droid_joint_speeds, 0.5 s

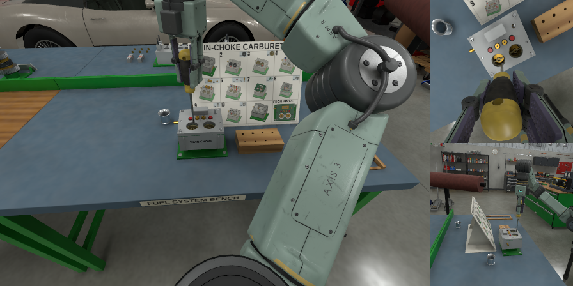R joints 28 119 -63 85 120 -115 -97, 642 175 1134, 0 0 -100, -20 -98 0, 30. Torso joints 601. Base. Head 13 45. Camera 236 18 1334, 69 15 -70, 22 -98 0

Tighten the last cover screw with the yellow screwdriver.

[-0.11, -0.01, 0.03, 0.07, 0.04, 0.01, -1.67, 0.81, -0.001, 0.000, 0.000, 0.000, 0.00, 0.00]
